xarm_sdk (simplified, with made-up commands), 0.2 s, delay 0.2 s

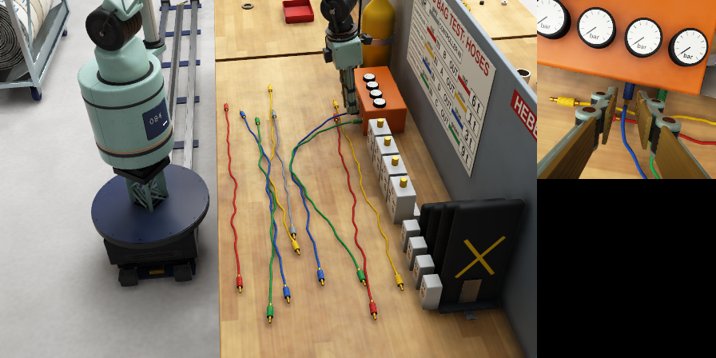R 805 179 875, 11 8 -99, 63 -78 0, 27. Base. Camera 1419 -1261 1895, -41 64 -65, 86 51 -4
arm.set_servo_cartesian([804.8, 179.1, 874.6, 179.8, -8.0, 38.8])
arm.set_gripper_position(133)
base.move(0.0, 0.0, 0.0)

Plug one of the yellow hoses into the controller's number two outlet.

arm.set_servo_cartesian([792.1, 180.4, 892.3, 179.9, -7.8, 56.0])
base.move(0.1, 0.0, 0.0)
